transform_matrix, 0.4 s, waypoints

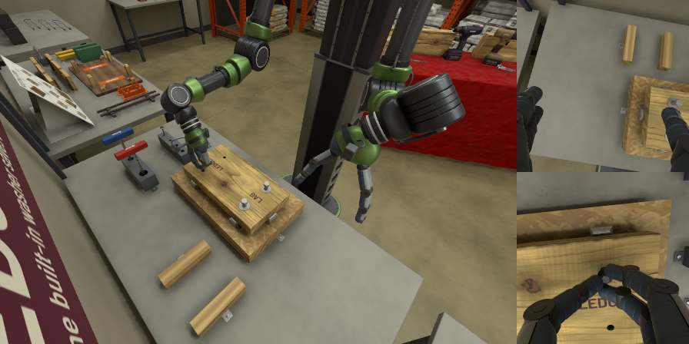R 561 -110 944, 0 0 -100, 0 -100 0, 0, tips 0 -8 143, 12 11 147, -12 1 144. L 509 328 1132, 47 4 -88, 9 -100 0, 126, tips 0 75 145, 12 -73 147, -12 -74 147. Base. Camera 834 429 1525, -49 -47 -73, -71 71 2
right matrix: 1.000 0.000 0.000 0.561 0.000 -1.000 0.000 -0.110 0.000 0.000 -1.000 0.944; gripper: 0.000; thumb: 0.000 -0.008 0.143; index: 0.012 0.011 0.147; middle: -0.012 0.001 0.144
left matrix: 0.879 0.086 0.470 0.509 0.077 -0.996 0.037 0.328 0.471 0.003 -0.882 1.132; gripper: 0.126; thumb: 0.000 0.075 0.145; index: 0.012 -0.073 0.147; middle: -0.012 -0.074 0.147
base: 0.000 0.000 0.000

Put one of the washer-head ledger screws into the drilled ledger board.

right matrix: 1.000 0.001 -0.003 0.560 0.001 -1.000 0.002 -0.110 -0.003 -0.002 -1.000 0.942; gripper: 0.036; thumb: 0.000 -0.025 0.145; index: 0.012 0.026 0.146; middle: -0.012 0.030 0.146
left matrix: 0.879 0.086 0.469 0.509 0.077 -0.996 0.037 0.328 0.471 0.003 -0.882 1.132; index: 0.012 -0.074 0.146
